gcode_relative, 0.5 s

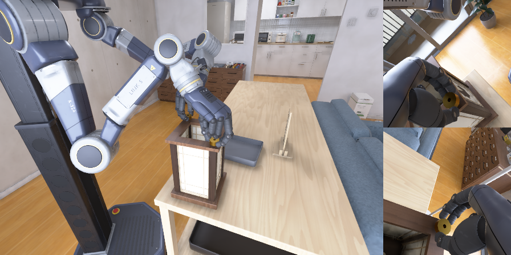R 464 -289 252, -1 0 -100, 78 -63 -1, 20, tips 16 30 124, 24 64 125, 6 64 125, -9 40 63, -21 39 56. L 409 -123 251, 0 0 -100, 63 77 0, 20, tips 15 -27 124, 24 -62 125, 6 -62 126, -10 -40 65, -21 -39 59. Base. Camera 368 -698 512, 8 88 -47, 99 -11 -3

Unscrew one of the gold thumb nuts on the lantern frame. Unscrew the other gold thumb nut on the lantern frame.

T1 G91 G1 X0.0 Y-0.2 Z-0.3 A0.1 B-0.1 C59.4 S4.6
T1 M100 (thumb) -1.1 2.0 -0.1
T1 M100 (index) -0.2 -2.4 0.4
T1 M100 (middle) 0.0 -1.5 -0.2
T1 M100 (ring) -0.4 0.5 -4.0
T1 M100 (little) -0.4 0.0 -2.5
T2 G91 G1 X-0.3 Y-0.3 Z-0.5 A0.3 B-0.2 C59.4 S4.6
T2 M100 (thumb) 0.4 -2.8 -1.2
T2 M100 (index) -0.8 2.9 -1.1
T2 M100 (middle) -0.4 2.1 -1.4
T2 M100 (ring) 0.1 0.1 -3.8
T2 M100 (little) 0.7 -0.6 -2.7
